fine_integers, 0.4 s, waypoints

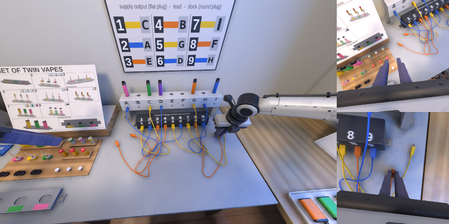R 492 -287 17, 26 -2 -97, -5 -100 1, 11. L 362 328 215, 44 -17 -88, -35 -94 1, 26. Base. Head -4 42. Camera 153 -5 498, 74 -5 -67, -6 -100 0
49161,-28744,1733,31019,-798,4057,1076,36244,32767,21488,29177,-5200,7209,2579,0,0,0,-616,7390

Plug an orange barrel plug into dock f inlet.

49182,-27279,6600,31023,-803,4063,0,36257,32778,21514,29177,-5200,7209,2579,-5,0,0,-617,7400
